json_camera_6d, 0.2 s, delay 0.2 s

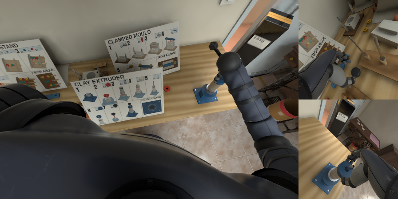R 363 -106 641, 0 36 93, 92 -36 14, 48, tips 14 15 125, 24 78 125, 6 77 125, -10 43 56, -22 42 51. L -620 43 726, 0 37 93, -46 82 -33, 45, tips 15 -17 125, 23 -77 126, 6 -77 125, -10 -40 66, -22 -39 59. Base. Head 18 68. Camera 759, 0 -37 -93
{"right": {"position": [0.363, -0.106, 0.641], "rotation": [-0.382, -0.862, 0.333, 0.924, -0.357, 0.135], "gripper": 0.048, "thumb": [0.014, 0.015, 0.125], "index": [0.024, 0.078, 0.125], "middle": [0.006, 0.077, 0.125], "ring": [-0.010, 0.043, 0.056], "little": [-0.022, 0.042, 0.051]}, "left": {"position": [-0.620, 0.043, 0.726], "rotation": [0.887, 0.427, -0.174, -0.461, 0.824, -0.328], "gripper": 0.045, "thumb": [0.015, -0.017, 0.125], "index": [0.023, -0.077, 0.126], "middle": [0.006, -0.077, 0.125], "ring": [-0.010, -0.040, 0.066], "little": [-0.022, -0.039, 0.059]}, "base": [0.000, 0.000, 0.000], "head": [0.314, 1.187]}

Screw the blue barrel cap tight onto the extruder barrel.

{"right": {"position": [0.362, -0.107, 0.642], "rotation": [-0.449, -0.827, 0.338, 0.894, -0.417, 0.167], "gripper": 0.035, "thumb": [0.014, 0.013, 0.124], "index": [0.024, 0.079, 0.125], "middle": [0.006, 0.078, 0.125], "ring": [-0.010, 0.042, 0.056], "little": [-0.021, 0.042, 0.051]}, "left": {"position": [-0.620, 0.043, 0.727], "rotation": [0.887, 0.427, -0.174, -0.461, 0.824, -0.329], "gripper": 0.045, "thumb": [0.015, -0.017, 0.125], "index": [0.023, -0.077, 0.125], "middle": [0.006, -0.077, 0.126], "ring": [-0.010, -0.041, 0.066], "little": [-0.021, -0.039, 0.059]}, "base": [0.000, 0.000, 0.000], "head": [0.315, 1.187]}
